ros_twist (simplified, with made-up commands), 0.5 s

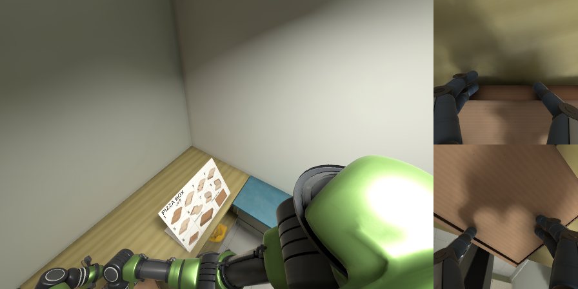R 348 203 926, 3 -2 -100, 80 -59 4, 100, tips 0 -59 145, 12 58 146, -12 57 147. L 482 310 900, 0 0 -100, 5 -100 0, 94, tips 0 56 145, 12 -54 147, -12 -55 146. Base. Head -33 41. Camera 104 -44 1832, 63 -41 -66, -54 -84 0

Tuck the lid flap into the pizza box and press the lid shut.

right_twist: {linear: {x: -0.001, y: -0.004, z: 0.090}, angular: {x: 0.00, y: 0.00, z: 0.00}}
right_gripper: {position: 0.099}
right_thumb: {thumb_x: 0.000, thumb_y: 0.000, thumb_z: 0.000}
right_index: {index_x: 0.000, index_y: 0.000, index_z: 0.000}
right_middle: {middle_x: 0.000, middle_y: 0.000, middle_z: 0.000}
left_twist: {linear: {x: 0.020, y: 0.025, z: 0.085}, angular: {x: 0.00, y: 0.00, z: 0.00}}
left_gripper: {position: 0.094}
left_thumb: {thumb_x: 0.000, thumb_y: 0.000, thumb_z: 0.000}
left_index: {index_x: 0.000, index_y: 0.000, index_z: 0.000}
left_middle: {middle_x: 0.000, middle_y: 0.000, middle_z: 0.000}
cmd_vel: {linear: {x: 0.000, y: 0.000}, angular: {z: 0.000}}
head: {pan: 0.00, tilt: 0.00}
